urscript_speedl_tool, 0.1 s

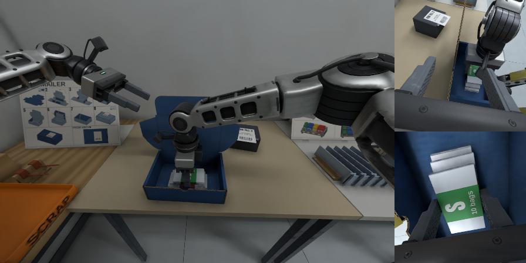R -30 356 283, 0 100 0, 4 0 100, 57. L -164 137 367, 86 50 -2, -5 4 -100, 70. Base. Camera 400, 0 55 83, 100 0 0

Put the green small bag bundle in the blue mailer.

speedl(in_tool([0.000, 0.000, 0.000, 0.00, 0.00, 0.00]), a=5) # right
rq_move(96) # right
speedl(in_tool([0.000, 0.000, 0.000, 0.00, 0.00, 0.00]), a=5) # left
rq_move(93) # left
set_base([0.000, 0.000, 0.00])
